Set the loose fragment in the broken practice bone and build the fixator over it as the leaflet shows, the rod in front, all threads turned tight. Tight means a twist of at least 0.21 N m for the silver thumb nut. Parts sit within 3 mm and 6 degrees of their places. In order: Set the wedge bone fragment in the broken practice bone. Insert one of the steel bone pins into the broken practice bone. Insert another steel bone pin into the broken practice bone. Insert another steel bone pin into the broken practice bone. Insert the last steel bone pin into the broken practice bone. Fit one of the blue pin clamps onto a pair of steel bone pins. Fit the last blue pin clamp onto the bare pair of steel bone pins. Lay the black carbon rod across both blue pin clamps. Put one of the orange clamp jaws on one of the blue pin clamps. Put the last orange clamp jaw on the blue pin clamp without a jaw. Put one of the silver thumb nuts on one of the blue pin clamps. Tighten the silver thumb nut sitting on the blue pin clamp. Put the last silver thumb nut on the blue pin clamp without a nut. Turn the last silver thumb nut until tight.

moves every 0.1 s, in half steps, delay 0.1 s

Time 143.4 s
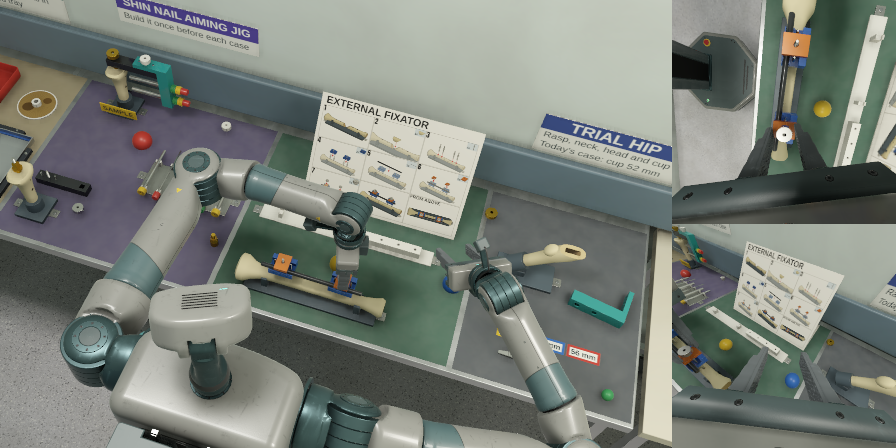C556 R586848470484564575598501521058e628833345 L525872462500600500502500600038e444813488

L497496497500494500500
L497496497500458500500
L498498499500416500500
L498498499500386500500
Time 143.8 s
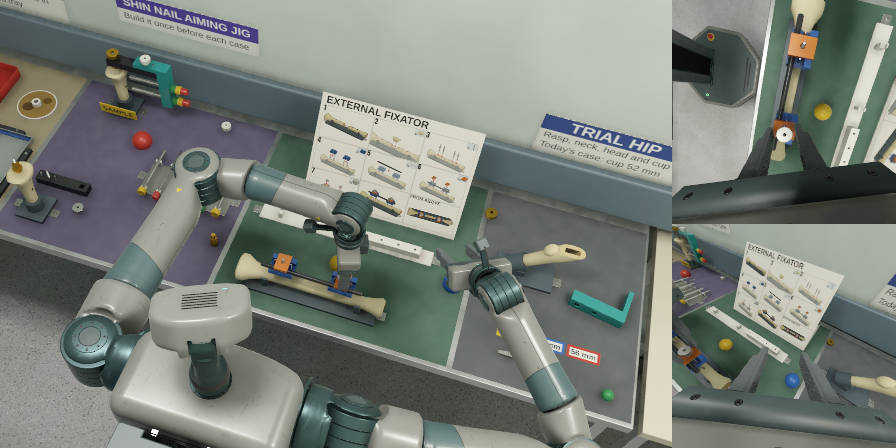C556 R586848470484564575598501521058e628833345 L525872462500600500488500599038e445813488

L498498499500376500500
L498498499500374500500
L497498497500372500500
L497498497500372500500
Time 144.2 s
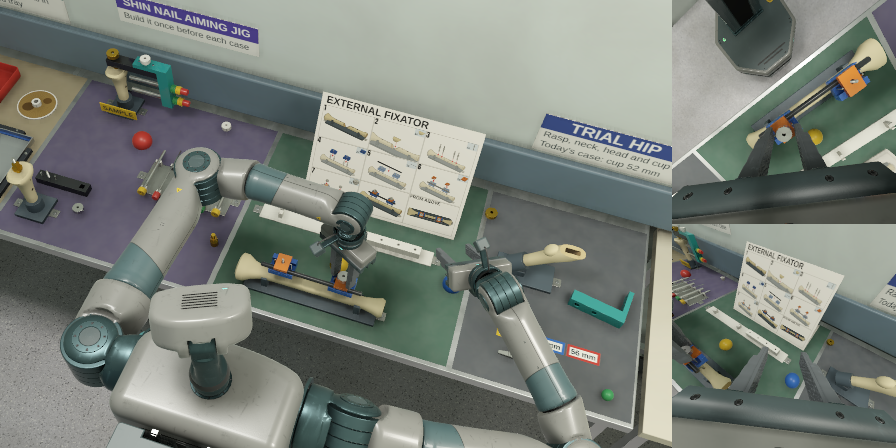C556 R586848470484564575598501521058e628833345 L525872462500600500424500564038e445813488

L497498497500374500500
L498498499500374500500
L498498499502374501500
L498498499502374501500
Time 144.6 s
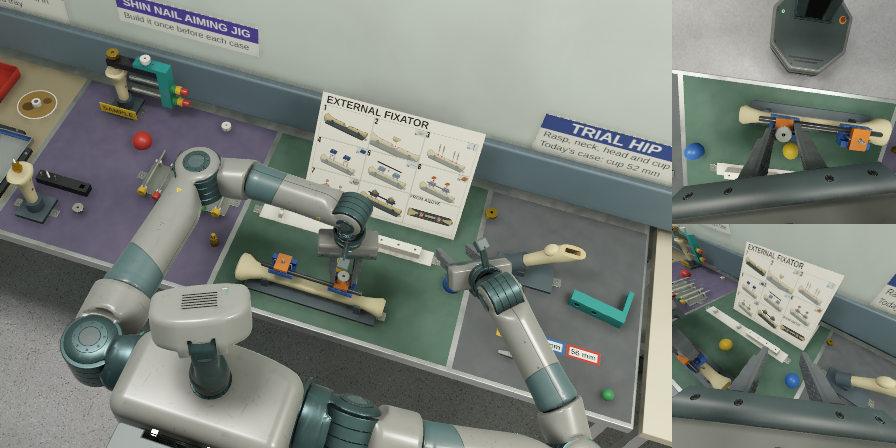C556 R586848470484564575598501521058e628833345 L525872462500600499400500492038e445812488

L498498499500374500500
L497498500501374498500
L497498500501372498500e499508502
L496500499500372500500
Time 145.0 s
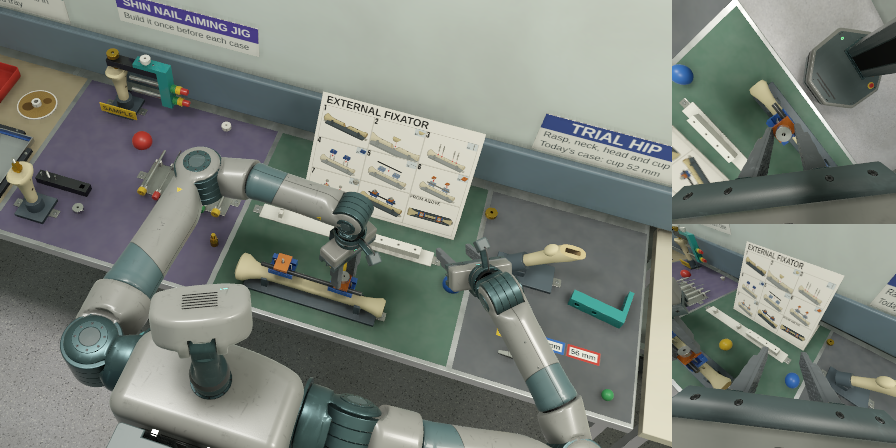C556 R586848470484564575598501521058e628833345 L526872462500600500435500424038e445812488

L497500497500374500500
L498498499500374500500
L498498499500374500500
L497498497500374500500
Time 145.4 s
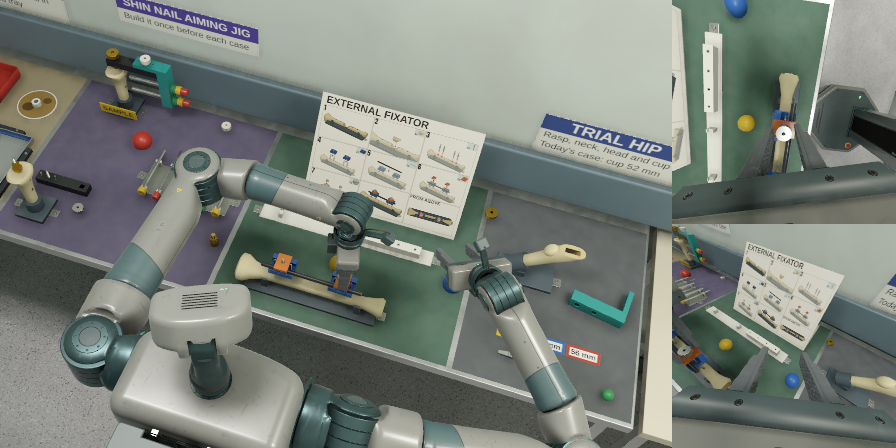C556 R586848470484564575598501521058e628833345 L525872462500600500507500400038e445813488

L496498499502374501500
L497498497502374501500
L498498499502372501500
L498498499501372498500
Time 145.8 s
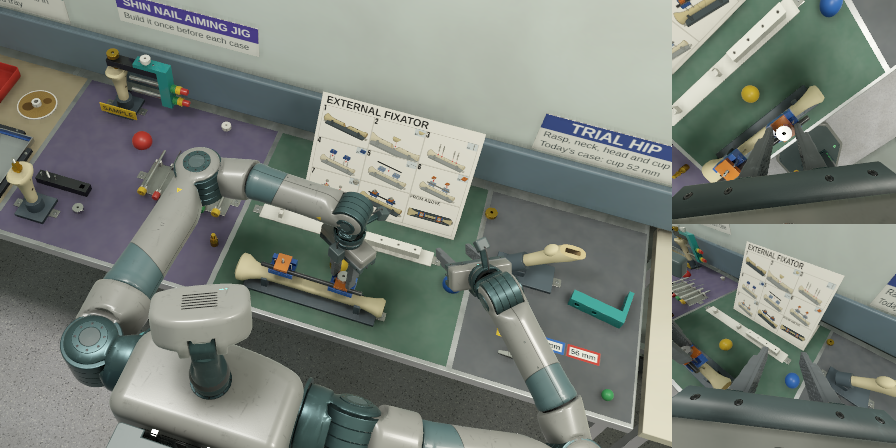C556 R586848470484564575598501521058e628833345 L525872462499600500575500434038e445812488

L497498500501374498500
L496498499500374500500
L497498497500380500500
L498498499500416500500
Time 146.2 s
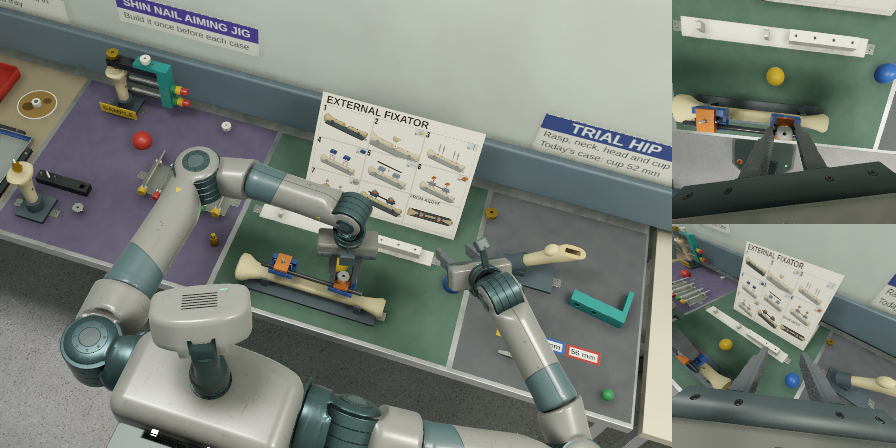C556 R586848470484564575598501521058e628833345 L525872462500600500600500506038e444812488

hold
L498498499500488500500
hold
hold
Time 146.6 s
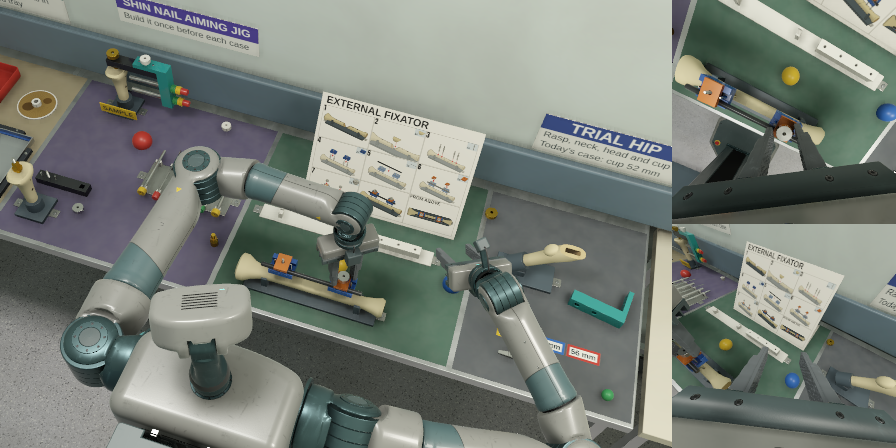C556 R586848470484564575598501521058e628833345 L525872462500600500594500533038e444812488

hold
L498498499500500500462
hold
hold
hold
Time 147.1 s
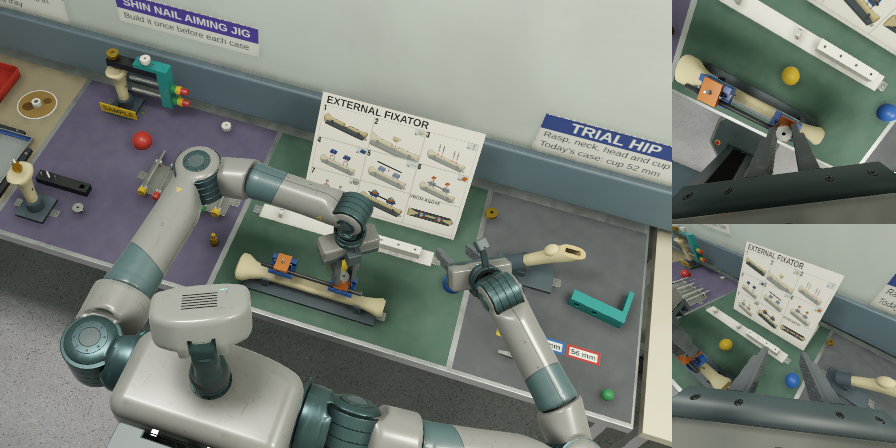C556 R586848470484564575598501521058e628833345 L526872462500600499594500533027e445812488

L497498500500508500500
L497498500500542500500
L496498499500582500500
L497498497501612498500
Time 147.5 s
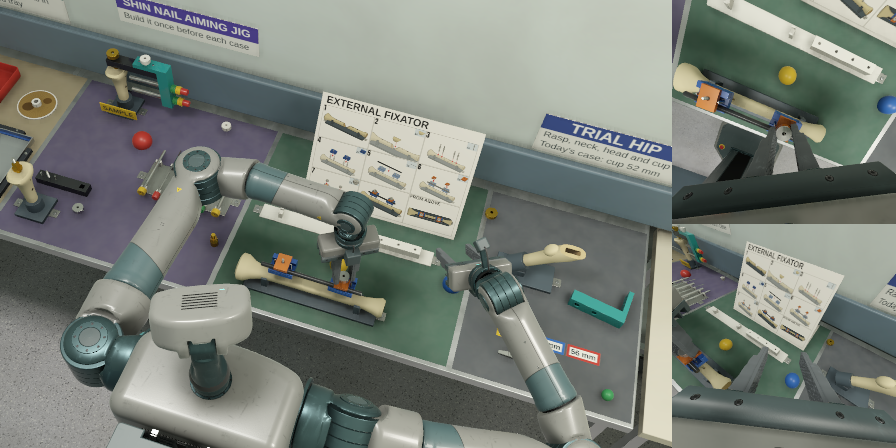C556 R586848470484564575598501521058e628833345 L526872462500600499598501519027e445812488

L497498497501622498500
L496498499500624500500
L497498500500624500500
L497498500500624500500
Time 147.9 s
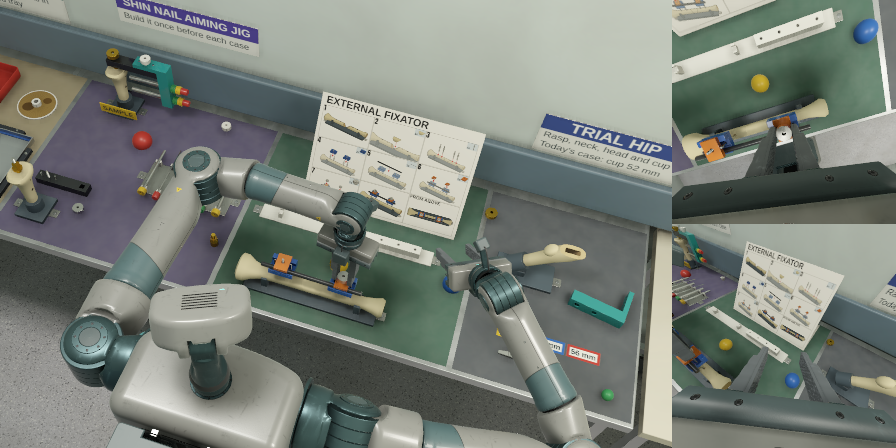C556 R586848470484564575598501521058e628833345 L525872462500600500585500448027e445812488

L497498500500624500500
L497498497500624500500
L497498497500624500500
L497498500500624500500
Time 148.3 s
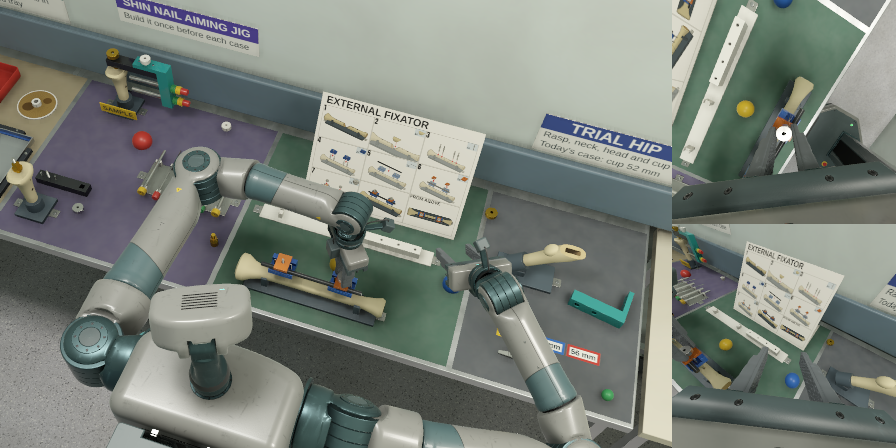C556 R586848470484564575598501521058e628833345 L525872462500600500526500403027e445812488

L497498500500624500500
L497498500500624500500
L498498499500624500500
L498498499500624500500
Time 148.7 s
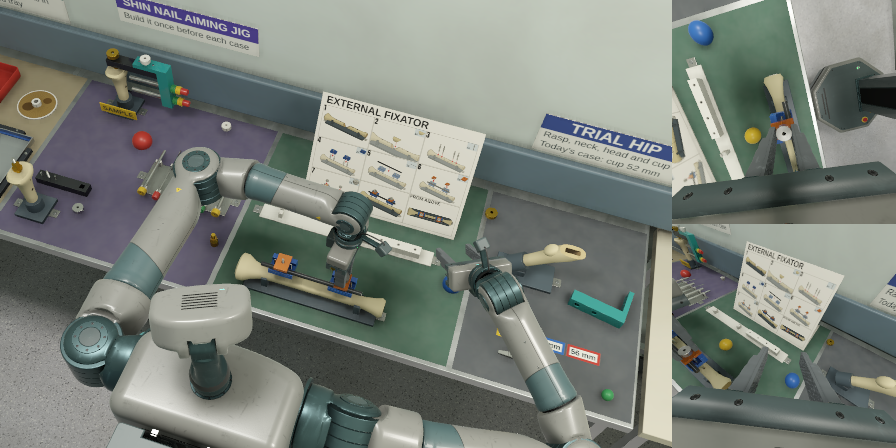C556 R586848470484564575598501521058e628833345 L525872463500600500452500412027e444812488

L498498499500624500500
L498498499500624500500
L498498499500624500500
L498498499500624500500
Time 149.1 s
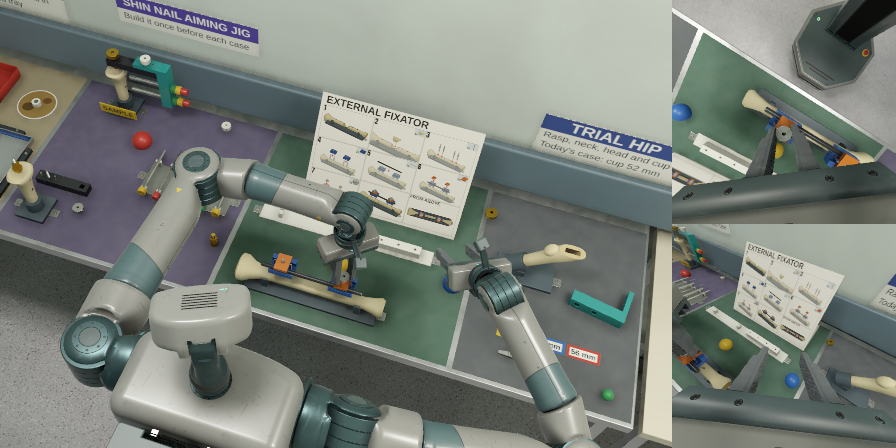C556 R586848470484564575598501521058e628833345 L526872463500600500405500470027e445813488

L498498499500624500500
L498498499500624500500
L498498499500624500500
L497498497500624500500
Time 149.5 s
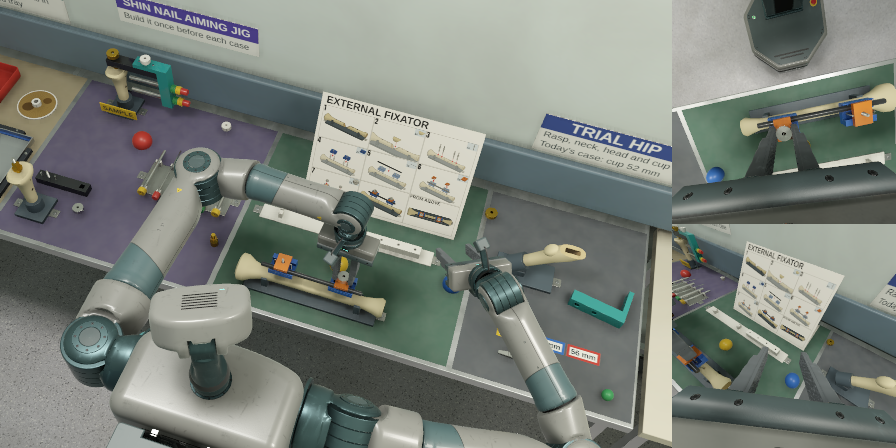C556 R586848470484564575598501521058e628833345 L526872463500600499410500544027e445813488

L497498497501624498500
L496498499501624498500
L497498500500618500500
L498498499500582500500
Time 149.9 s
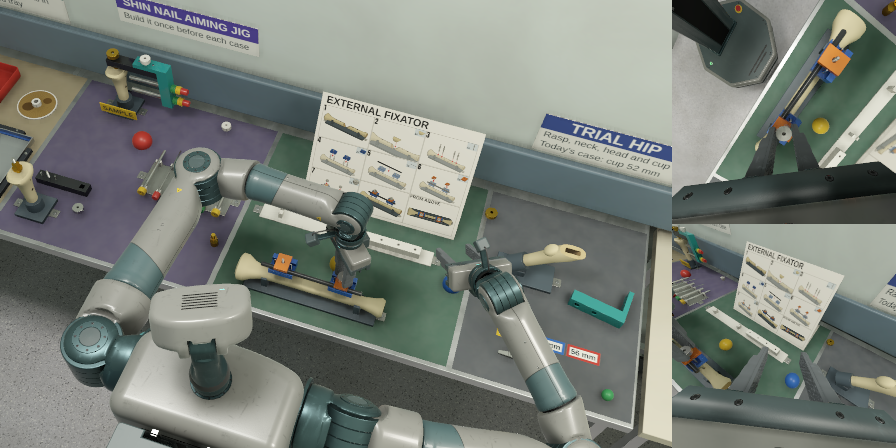C556 R586848470484564575598501521058e628833345 L526872462500600500466500594027e445813488

L498498499
hold
hold
hold
